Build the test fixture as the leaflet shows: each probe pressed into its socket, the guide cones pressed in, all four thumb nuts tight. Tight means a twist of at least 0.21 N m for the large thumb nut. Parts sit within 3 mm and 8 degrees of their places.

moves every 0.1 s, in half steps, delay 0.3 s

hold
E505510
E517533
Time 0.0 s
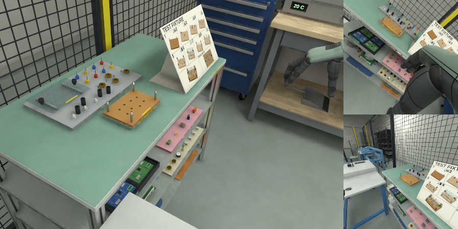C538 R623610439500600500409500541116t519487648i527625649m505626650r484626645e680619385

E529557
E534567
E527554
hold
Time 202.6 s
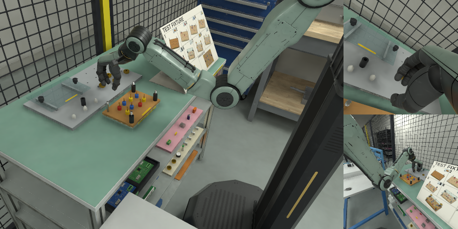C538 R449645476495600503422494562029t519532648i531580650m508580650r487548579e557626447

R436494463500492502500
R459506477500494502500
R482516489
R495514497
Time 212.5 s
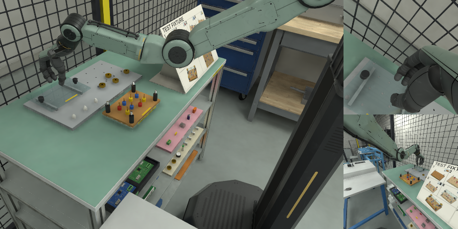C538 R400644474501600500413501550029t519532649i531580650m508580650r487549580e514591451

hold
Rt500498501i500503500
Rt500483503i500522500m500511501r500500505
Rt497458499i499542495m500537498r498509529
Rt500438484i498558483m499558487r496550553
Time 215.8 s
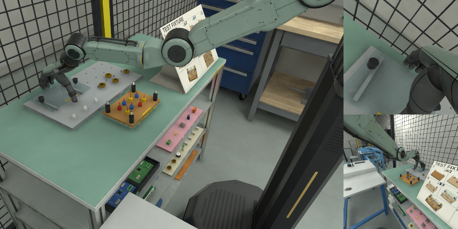C538 R400659474500600499414500550116t520471638i527634644m506635645r484635640e513590452

Rt500508503i500493503m500497500r500498501
Rt500514504i500489504m500495500r500496501
Rt499516505i500489504m500493501r500495501
hold
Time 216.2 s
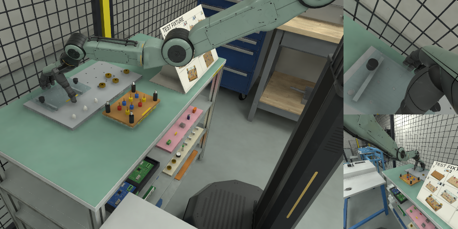C538 R400659474500600499413500550116t520476641i527633644m506631648r484631643e513590452

Ri500488504m500492501
hold
Rr500495501
R500496500
R500478500t497513503
R506462499
R522456498
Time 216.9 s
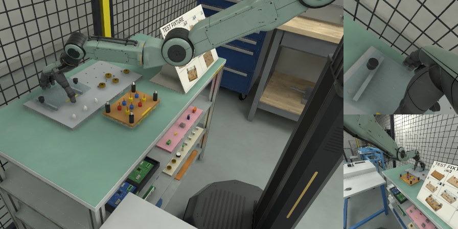C538 R400659474500600499413501550116t521478643i527633645m505632647r484631643e513590452

R538460495
R550468493
R561480491t496512502r501496501
R570486492
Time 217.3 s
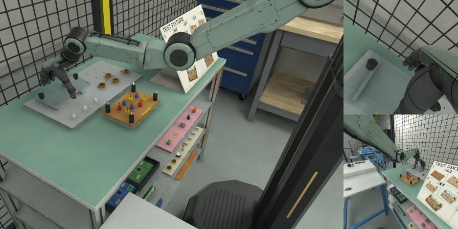C538 R402653473500600499414500550116t521478643i527633645m505632647r484631643e516595451

R577488490500498498500
R587490488
R595492487t495511502i500487504m501491501
R599490486500498498500
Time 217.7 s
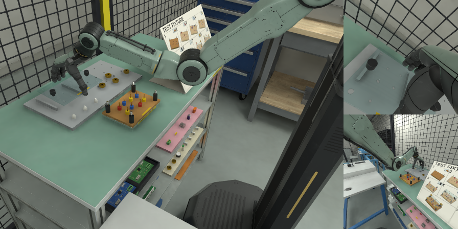C538 R415647472499600500414499550116t521479643i527633645m505632647r484632643e528607450

R601490488
R601492488499498496500
R601492486499498496500
R601492486
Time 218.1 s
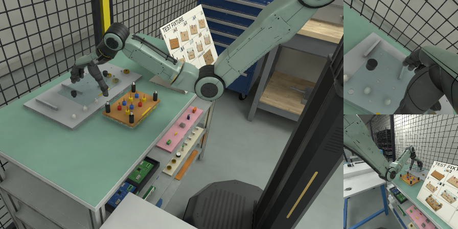C538 R436645469498600500413499549116t520479643i527633645m506632647r484632642e545620447

R597494487499498496500
R587498488t496510502r500494502
R564504493
R538512497
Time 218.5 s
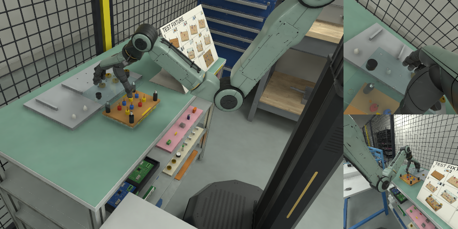C538 R459643466499600500412499548116t520479643i527633645m506632647r484632642e563628445

R516514499
R504506499
R500500500
hold
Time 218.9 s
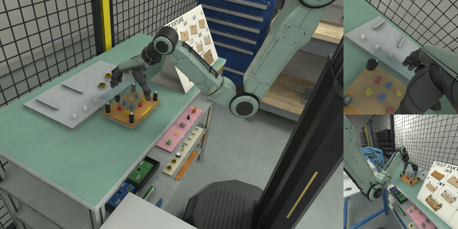C538 R473644464499600500412500547116t519478643i527632645m506632647r484632643e575631444

hold
R500500500498498500500t496509502m500491502
R500506502494498501500
R500510502494500503500
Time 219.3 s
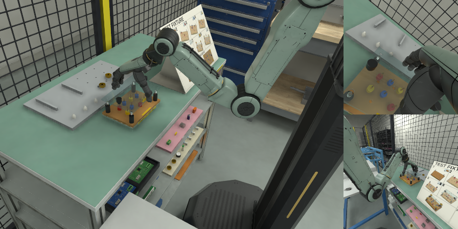C538 R474645464500600499412501547116t519478643i527632645m506632647r484632643e576631443

R500510500496500503500
R500510500
R500510500498500500500
R500510500
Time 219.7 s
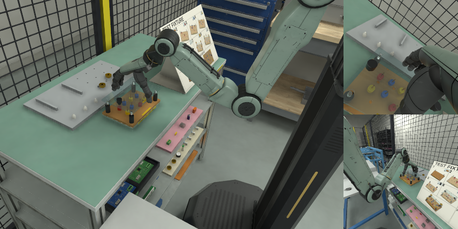C538 R474647464499600496412501547116t519478643i527632645m506632647r484632643e577632444

R500510500t498510502
R500510500
R500510500
R500508500
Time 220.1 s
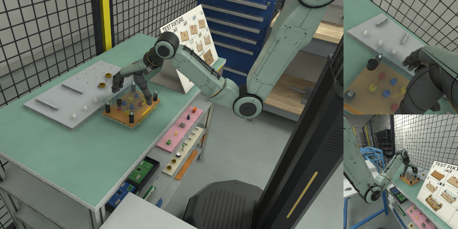C538 R474649464499600495412501547116t519478643i527632645m506632647r484631643e578632444

R502508500
R502508500
R500508500
hold
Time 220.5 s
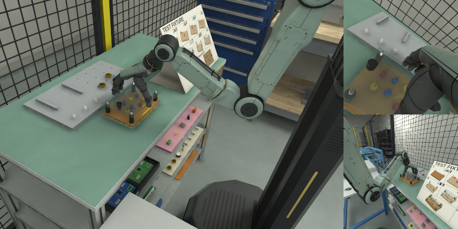C538 R473651464499600495412501547116t519478643i527632645m506632647r484631643e579632444

R500500500500500500500
hold
hold
hold
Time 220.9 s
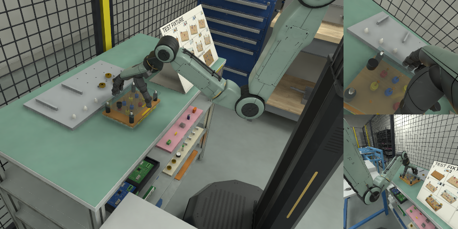C538 R474652464498600495412501547116t520478642i527632645m506631647r484631643e580632443

hold
hold
Rr501494502
Rt498504501i500494502m500496501r500497501
Rt500499500i500501500m500501500r500501500
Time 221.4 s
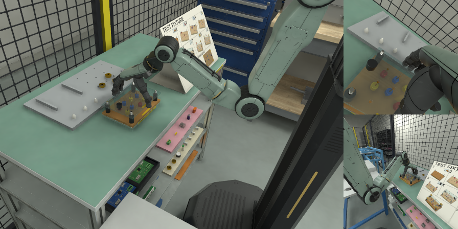C538 R473652464498600495412501547116t520478643i527632645m506631647r484631643e580632443

hold
Rt500500499i500501499m500501499r500501499
Rt500500499m500501499r500501499
Rt500499498i500502498m500502498r500502498
Rt500495496i500506496m500505496r500506496
Rt501492495i500508494m500509493r500510492
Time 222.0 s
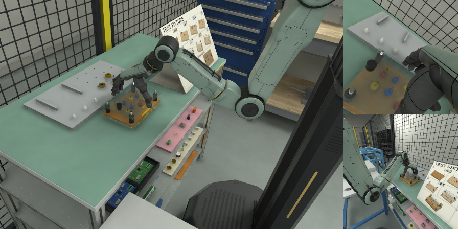C538 R473652464498600495412501547116t520476642i527634644m505633646r484633642e580632443

Rt498490494i500510492m500511491r500510492
Rt499492496r500508493
Rt499497498r500505496
hold
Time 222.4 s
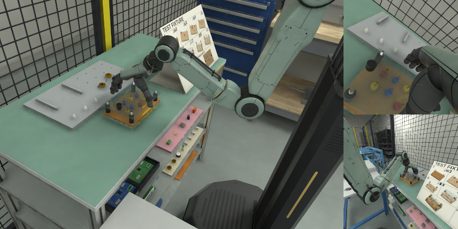C538 R473652464498600495412501547116t521471638i527640639m505640641r484641636e580632443

hold
R502484500
R502468500
R500464500
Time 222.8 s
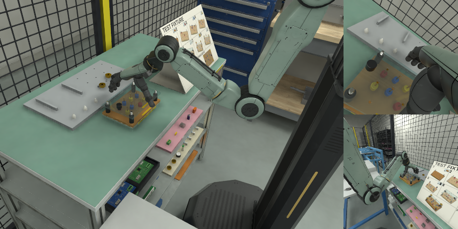C538 R473652464498600495412501547116t519465635i527646635m505646636r484647631e580632443

R498472500
R500484500
hold
hold
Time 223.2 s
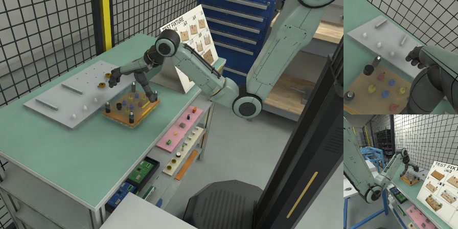C538 R474646464498600495412501547116t519465635i527646635m505646636r484647631e577632444

hold
Ri499499501m500499500
Rt500505504i497495505m499486504r500489504
Rt501511508i495487510m500436495r499449506
Rt499518510i494483511m502418472r501412479
Rt499517509i495482509m503433455r502421452
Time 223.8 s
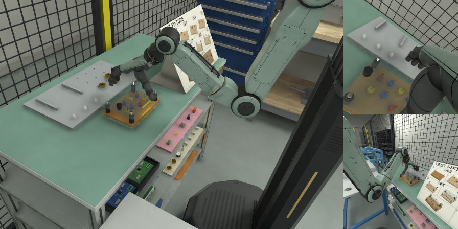C538 R474645464498600495412501547116t519465635i527646635m505646636r484647631e576632444

Rt502511505i498490504r504458447
Rt502505502
Rt501501500m500498492
Rt499500500i500501500m500498494r500499496
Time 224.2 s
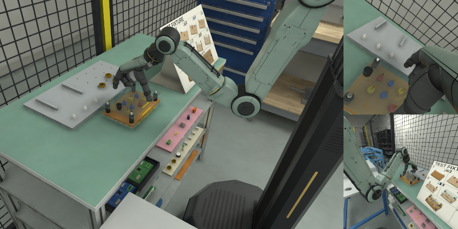C538 R474645464498600495412501547095t518482645i520629647m507563610r485559612e576632444

hold
Rr500500499
hold
hold
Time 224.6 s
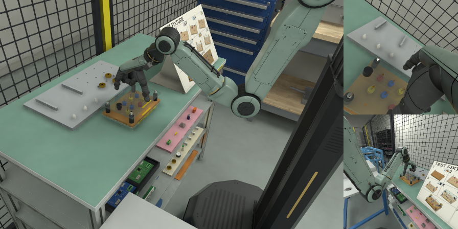C538 R474645464498600495412501547084t520487647i520625648m508554591r487549581e576632444

R484496515502504500500t500507502i500492502
R469494530502510498500t500511502i500488502
R451496543502516498500t500513501i500487501
R439500556502520500500t500511500i500489500
R430500563502522500500t500509500i500490500
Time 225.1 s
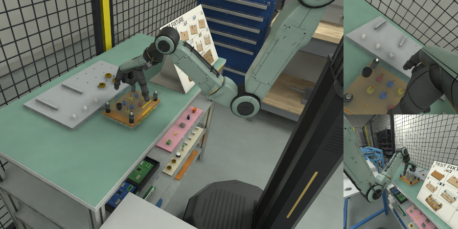C538 R472644465498600496412501548081t519488648i520623649m508552590r487548580e575631444

R427500568504524499500t500509500i500490500
R427502568504524499500t500510500i500490500
R427502566504522501500t500509500i500490500
R434504561504522501500t500509500i500489500
